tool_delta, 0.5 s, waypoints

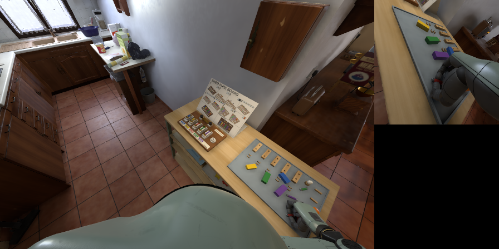R 525 789 61, 0 100 0, 22 0 98, 1, tips 23 40 128, 25 67 129, 8 53 85, -13 48 75. Base. Camera 1614, 0 76 65, 100 0 0

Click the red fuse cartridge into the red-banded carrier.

R500500490500500500499t500504499i500496499m500500493r500501494
